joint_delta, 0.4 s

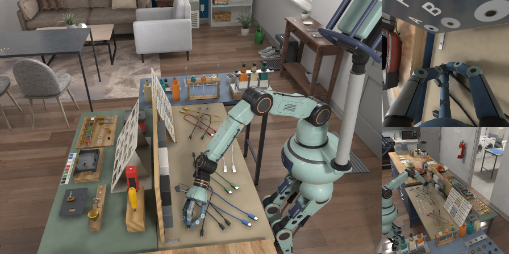R joints -20 54 81 -83 -30 -129, 632 376 891, 38 69 -61, -30 -54 -79, 4, tips 0 -4 145, 12 5 145, -12 5 146. Torso joints 293. Base. Camera 706 1237 1965, -9 -82 -57, -99 12 -2

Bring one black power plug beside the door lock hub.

R500459525493498555496t500509495i483494491m518492489 B500500500
